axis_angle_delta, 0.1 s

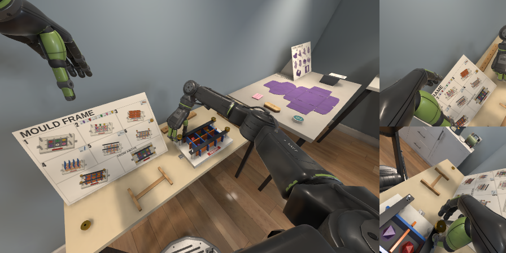R 531 -106 88, -1 0 -100, -49 87 0, 38, tips 15 21 125, 24 74 125, 6 74 125, -10 41 66, -22 39 59. L 443 127 424, 0 0 -100, -100 0 0, 96, tips 15 12 123, 21 -106 124, 4 -106 125, -13 -107 122, -28 -104 102. Base. Camera 103 -24 549, 70 -22 -68, -29 -96 0

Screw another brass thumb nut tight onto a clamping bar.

right position: 0.1 0.0 0.0; rotation: -0.97 -0.05 -0.22 0.1; gripper: 3.6; thumb: 0.0 0.2 0.0; index: -0.1 -0.2 0.0; middle: 0.0 -0.2 0.0; little: 0.0 0.0 0.0
left position: 0.0 0.0 0.0; rotation: -0.85 0.53 0.03 0.1
base: 0.0 0.0 0.0
